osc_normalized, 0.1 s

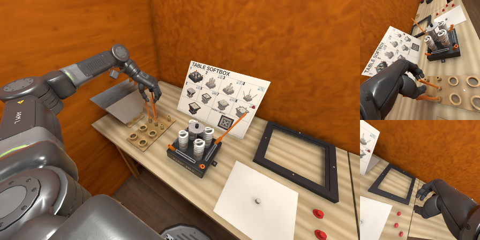R 426 -263 1141, 0 0 -100, 96 -27 0, 20, tips 15 29 124, 24 64 125, 6 64 125, -10 40 66, -21 40 59. L 474 441 990, 0 0 -100, -42 91 0, 19, tips 15 -29 124, 24 -64 125, 7 -64 125, -10 -40 66, -21 -39 60. Base. Head 30 43. Camera 80 43 1394, 60 37 -71, 50 -86 -2

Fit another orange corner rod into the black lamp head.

[0.000, 0.000, 0.000, 0.000, 0.000, 0.000, 0.59, 0.000, 0.000, 0.000, 0.000, 0.000, 0.000, 0.000, 0.000, 0.000, 0.000, 0.000, 0.000, 0.000, 0.000, 0.000, 0.000, 0.000, 0.000, 0.000, 0.000, 0.000, 0.77, 0.000, 0.000, 0.000, 0.000, 0.000, 0.000, 0.000, 0.000, 0.000, 0.000, 0.000, 0.000, 0.000, 0.000, 0.000, 0.000, 0.000, 0.000, 0.000, 0.000]
